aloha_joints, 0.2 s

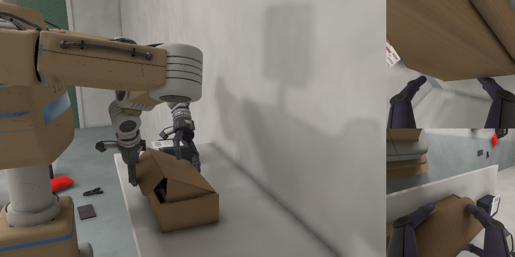R joints 84 8 -112 117 -39 -30 106, 274 48 109, 13 54 -83, 18 81 56, 61, tips 0 -39 146, 0 38 147. L joints 82 23 -112 75 -25 31 22, 430 33 119, -10 -75 -66, 62 47 -63, 103, tips 0 62 145, 0 -58 147. Torso joints 578. Base. Camera 165 -878 509, 28 91 -29, 95 -30 -1
[1.427, 0.401, -1.950, 1.301, -0.438, 0.544, 0.390, 0.81, 0.000, 0.062, 0.145, 0.000, -0.058, 0.147, 1.461, 0.145, -1.949, 2.034, -0.676, -0.530, 1.855, 0.48, 0.000, -0.039, 0.146, 0.000, 0.038, 0.147, 0.578, 0.000, 0.000, 0.000]

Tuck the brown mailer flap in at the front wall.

[1.409, 0.408, -1.932, 1.286, -0.436, 0.568, 0.417, 0.67, 0.000, 0.051, 0.146, 0.000, -0.058, 0.147, 1.531, 0.111, -1.892, 1.989, -0.788, -0.418, 2.010, 0.46, 0.000, -0.036, 0.145, 0.000, 0.038, 0.148, 0.578, 0.000, 0.000, 0.000]
